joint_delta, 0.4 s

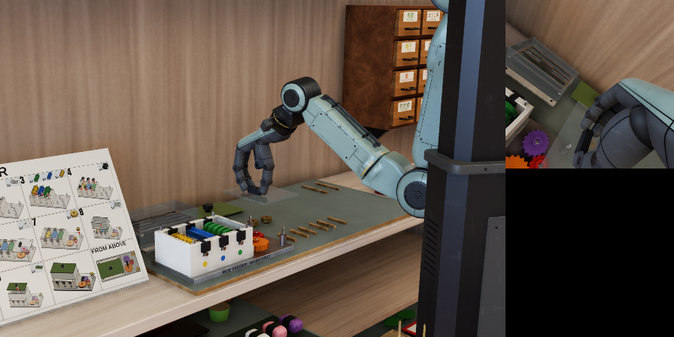R joints -46 1 125 -8 -89 9, 415 327 152, 2 -1 -100, 83 55 1, 34, tips 20 28 148, 31 82 150, 8 81 149, -14 52 67. Torso joints 701. Base. Camera -1117 628 579, 95 -18 -24, -19 -98 1

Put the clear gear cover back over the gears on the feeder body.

R399457492442533592485t501511497i499493498m500495499r500500500 B500500500
